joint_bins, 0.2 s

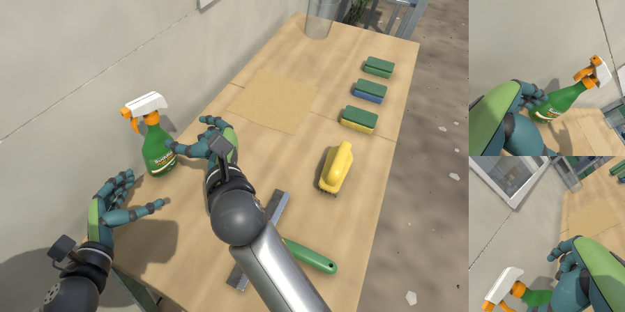R joints 46 5 -57 96 9 -45 116, 577 208 205, 16 95 -25, 98 -18 -5, 51, tips 15 2 124, 15 92 125, 6 43 75, -10 40 66, -21 39 60. L joints -20 10 -7 130 -48 -42 142, 478 265 100, 96 -27 -11, -27 -96 7, 88, tips 15 5 124, 21 -98 125, 4 -98 125, -12 -99 122, -28 -99 105. Camera 262 -35 600, 59 27 -76, 46 -89 4

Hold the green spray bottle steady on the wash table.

136 119 119 106 135 145 120 136 128 128 128 128 128 128 128 128 128 128 128 128 128 128 128 135 134 123 120 116 114 138 234 128 128 128 128 128 128 128 128 128 128 128 128 128 128 128
